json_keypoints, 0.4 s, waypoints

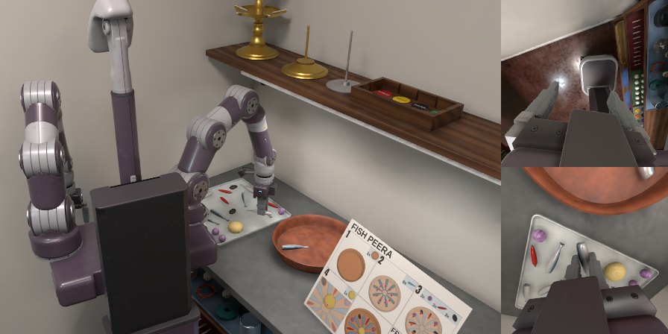R 209 -530 67, 0 0 -100, -71 70 0, 19. L 294 128 136, -1 0 -100, -26 -97 0, 94. Base. Camera -1173 246 1118, 78 -40 -48, -45 -89 3
{"right": {"points": [209.1, -529.9, 186.7, 223.2, -543.8, 66.8, 195.2, -516.3, 66.7]}, "left": {"points": [294.5, 128.5, 256.2, 278.7, 73.5, 136.4, 308.6, 183.5, 136.1]}, "base": [0.0, 0.0, 0.000]}

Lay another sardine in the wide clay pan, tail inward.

{"right": {"points": [59.0, -591.4, 209.0, 67.4, -607.9, 89.0, 51.2, -574.5, 89.0]}, "left": {"points": [293.6, 128.1, 256.6, 277.9, 73.0, 136.7, 307.8, 183.1, 136.4]}}
